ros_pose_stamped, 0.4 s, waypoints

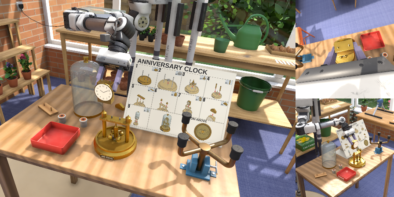R 746 359 237, 62 32 -72, 46 -89 1, 50. Base. Camera 1145 871 567, -67 -55 -50, -67 74 9
pose: {position: {x: 0.7465, y: 0.3593, z: 0.2367}, orientation: {x: -0.900, y: -0.224, z: -0.364, w: 0.086}}
gripper: {position: 0.0498}
base: {forward: 0.0000, left: 0.0000, turn_left: 0.000}

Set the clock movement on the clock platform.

pose: {position: {x: 0.7323, y: 0.4007, z: 0.2008}, orientation: {x: -0.892, y: -0.231, z: -0.376, w: 0.094}}
gripper: {position: 0.0399}
base: {forward: -0.0001, left: 0.0002, turn_left: 0.000}
